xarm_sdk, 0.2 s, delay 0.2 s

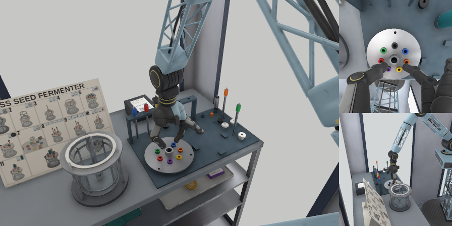R 652 185 94, 1 -3 -100, 34 -94 3, 38, tips 0 -32 176, 30 125 157, 0 29 178, -30 125 157. Camera 2 285 690, 81 -12 -58, -16 -99 -1
arm.set_servo_cartesian([651.9, 185.3, 93.7, 178.2, 0.2, 19.9])
arm.set_gripper_position(209)
arm.move_thumb(0.0, -31.8, 175.7)
arm.move_index(30.3, 124.7, 156.9)
arm.move_middle(0.0, 29.0, 177.9)
arm.move_ring(-30.3, 124.8, 156.7)

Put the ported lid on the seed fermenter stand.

arm.set_servo_cartesian([652.1, 186.4, 83.2, 178.2, 0.2, 19.9])
arm.set_gripper_position(212)
arm.move_thumb(0.0, -32.0, 175.6)
arm.move_index(30.3, 124.9, 157.4)
arm.move_middle(0.0, 29.3, 177.9)
arm.move_ring(-30.3, 124.7, 156.8)
